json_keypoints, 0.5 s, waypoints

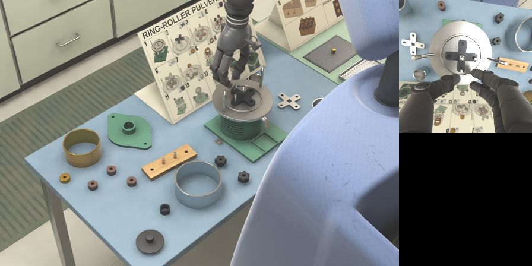R 760 -307 184, -3 8 -100, -15 98 8, 22, tips 0 -23 176, 15 22 178, -15 21 178. Base. Camera -311 582 1360, 57 -41 -71, -58 -82 1
{"arm": {"points": [764.6, -316.4, 303.1, 763.7, -327.3, 181.8, 757.3, -286.4, 185.3], "thumb": [0.0, -22.6, 176.3], "index": [15.2, 21.8, 178.3], "middle": [-15.2, 21.1, 178.1]}, "base": [0.0, 0.0, 0.000]}

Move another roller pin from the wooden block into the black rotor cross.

{"arm": {"points": [804.0, -196.7, 305.5, 811.3, -208.9, 184.6, 785.2, -176.6, 186.9], "thumb": [0.0, -22.7, 176.3], "index": [15.2, 22.4, 177.6], "middle": [-15.2, 21.5, 178.2]}, "base": [-0.3, 0.7, -0.001]}
